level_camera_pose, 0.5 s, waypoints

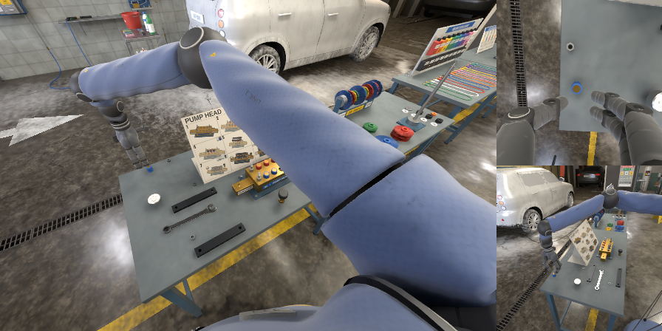R -482 609 614, 0 100 -1, 52 -1 -85, 38, tips 0 -31 177, 15 29 178, -15 30 178. Base. Head -15 46. Camera 696, 0 72 69, 100 0 0
R379652403500600499552499415038t500500500i500500500m500500500 B500500500 E500500

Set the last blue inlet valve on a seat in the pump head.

R378652405500600500552500415038t500499500m500499500
